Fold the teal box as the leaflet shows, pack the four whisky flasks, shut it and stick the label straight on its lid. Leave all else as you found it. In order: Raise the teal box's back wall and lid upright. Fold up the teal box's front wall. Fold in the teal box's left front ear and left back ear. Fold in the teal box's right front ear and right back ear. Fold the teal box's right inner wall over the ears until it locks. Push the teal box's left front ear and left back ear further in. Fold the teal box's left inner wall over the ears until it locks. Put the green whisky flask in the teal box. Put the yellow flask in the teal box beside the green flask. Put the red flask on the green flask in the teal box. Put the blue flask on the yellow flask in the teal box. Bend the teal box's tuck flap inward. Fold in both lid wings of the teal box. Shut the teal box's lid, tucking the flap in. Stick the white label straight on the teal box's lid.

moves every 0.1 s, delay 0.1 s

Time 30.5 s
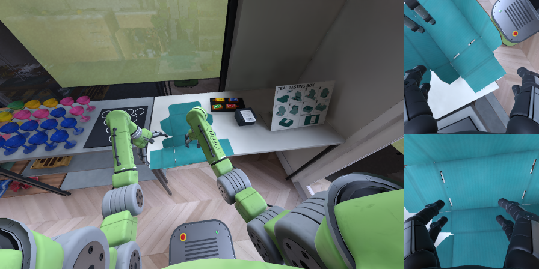C552 R494667363499599516401500489100t518442646i518558647m482558647r482442646e529622285 L436657347534594506459521411126t519588638i518412638m482412638r482588638e438617272 E493552

R501526497 L494526490490474483500
R501521499 L498531490491474481500
R501518500 L500533489491474481500
R501516499 L500530490491476483500
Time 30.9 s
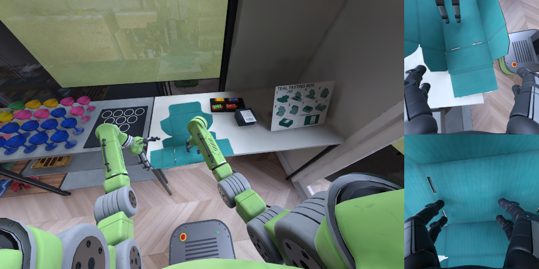C552 R494679363498599517401500489100t518442646i518558646m482558647r482442646e529627284 L433667345555583511503511401126t519588638i518412638m482412638r482588638e433619269 E493552

R502517497 L500519494495485489500
Rt500501501
Rt500502501
hold
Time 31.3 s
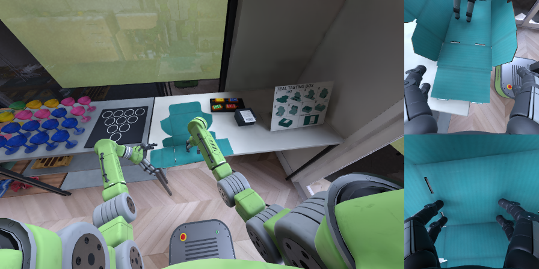C552 R493680365498598517401500489101t518441646i518557646m482558647r482442646e529627287 L433676343565574518527500404126t519588638i518412638m482412638r482588638e432623267 E493552

Ri500501502
Rt500502501
L501500502
Ri500501502
